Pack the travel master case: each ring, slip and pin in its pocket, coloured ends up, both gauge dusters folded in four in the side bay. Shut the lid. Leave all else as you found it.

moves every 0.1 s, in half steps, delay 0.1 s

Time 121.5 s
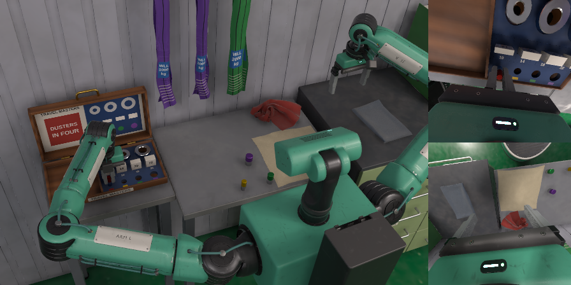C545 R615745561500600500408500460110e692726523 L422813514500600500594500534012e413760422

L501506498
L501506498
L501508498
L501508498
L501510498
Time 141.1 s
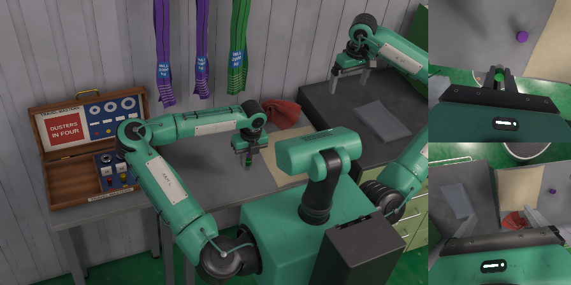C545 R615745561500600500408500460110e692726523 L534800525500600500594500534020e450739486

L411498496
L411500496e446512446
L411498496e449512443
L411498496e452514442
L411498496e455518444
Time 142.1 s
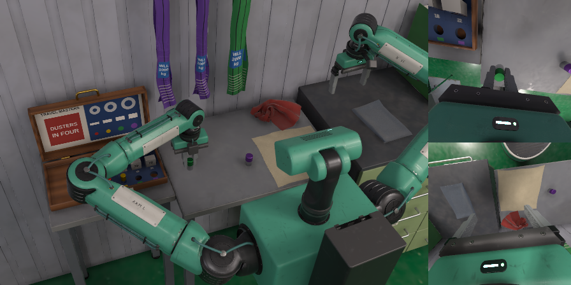C545 R615745561500600500408500460110e692726523 L486800524500600500594500534020e424747455

L411498496e478514452
L413498497e481514456
L413498497e484514459
L413498497e485514462
L414502495e487514465
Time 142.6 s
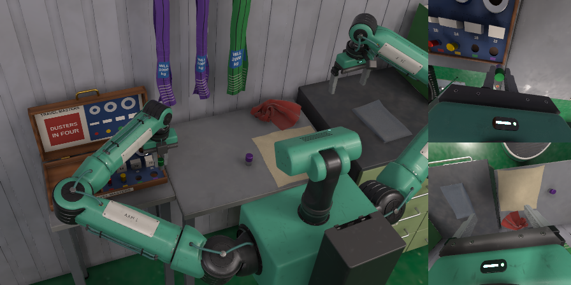C545 R615745561500600500408500460110e692726523 L462800523500600500594500534020e418751442

L420510496e489514471
L444534496e492520483
L470552497e494522493
L492548498
L500528500
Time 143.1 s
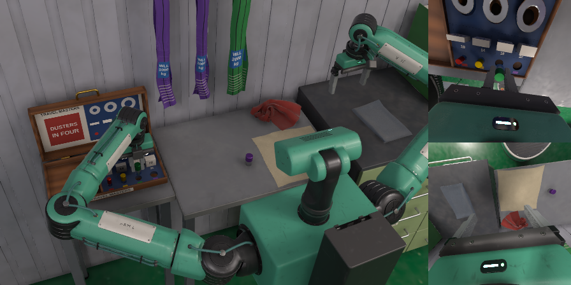C545 R615745561500600500408500460110e692726523 L445807522500600500594500534020e415756434

L501512498
L501502498
hold
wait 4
L503498499
hold
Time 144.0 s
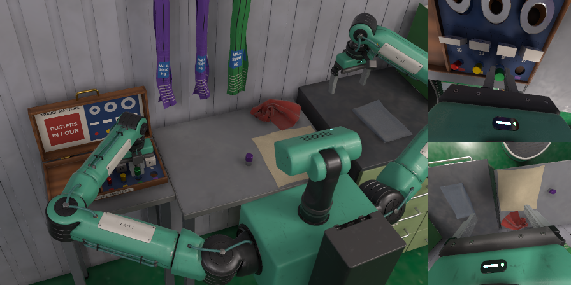C545 R615745561500600500408500460110e692726523 L445811523500600500594500534020e415758434

hold
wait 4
L501500498
hold
L499502497
L499504497
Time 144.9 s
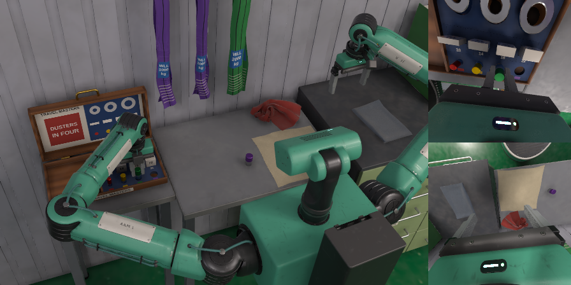C545 R615745561500600500408500460110e692726523 L445812523500600500594500534020e415758435

L501506498
L501508498
L501508498
L501508498
L501506498
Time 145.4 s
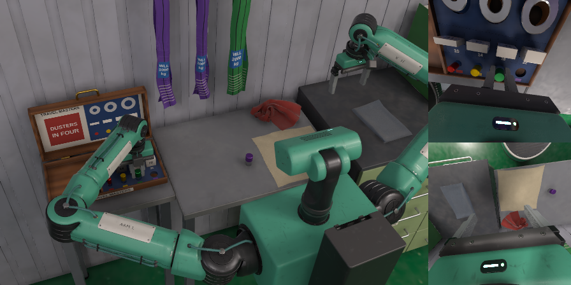C545 R615745561500600500408500460110e692726523 L445814523500600500594500534020e415759435

L501506498
L501508498
L501512498
L500498500
L501498498
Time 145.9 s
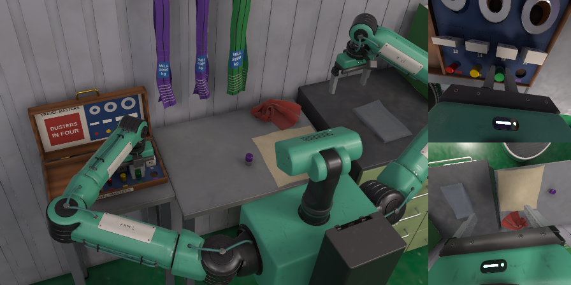C545 R616745561500600501408500460110e692726523 L445815523500600500594500534020e415759435

hold
hold
hold
hold
L501498498500500500510
L501500498500498500507
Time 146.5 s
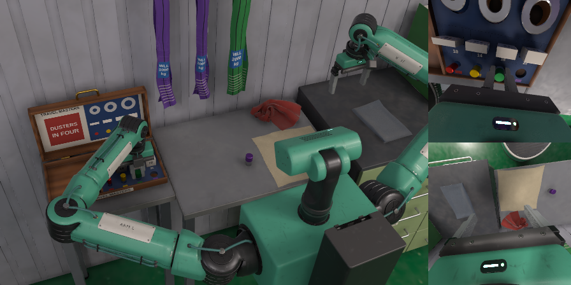C545 R615745561500600500408500460110e692726523 L445815523500600500594500534020e415759435

hold
hold
hold
hold
L501486498
L501474498
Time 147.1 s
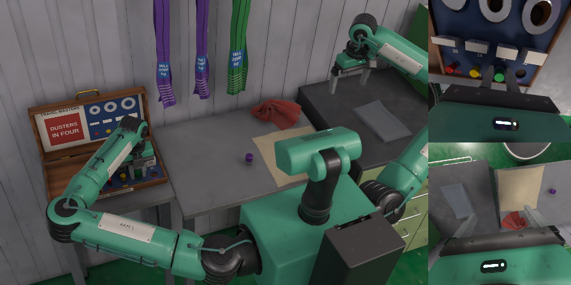C545 R615745561500600500408500460110e692726523 L445815523500600500594500535027e414759435

L504452500
L514438502500500500503
L542448509
L570472515500500500503e516476542
L586490520
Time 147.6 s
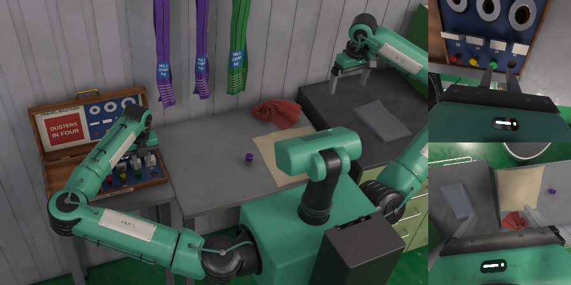C545 R615745561500600501408500460110e692726523 L451803524500600500594500535033e416756437

L590496520
L588498519
L588498519501500498505
L588498519e532484563
L588498519
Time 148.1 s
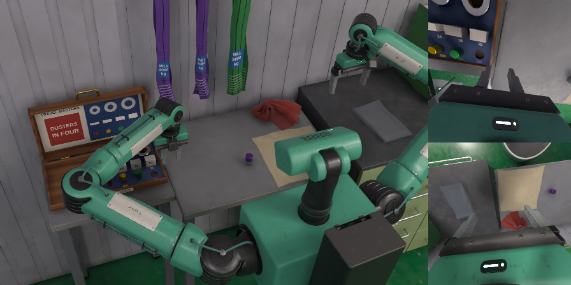C545 R615745561500600500408500460110e692726523 L475803530500600500594500535038e421752452

L587498521
L587500521500502500505
L588500519e545488565
L588498519500500500503e548486562
L588498519e551490561
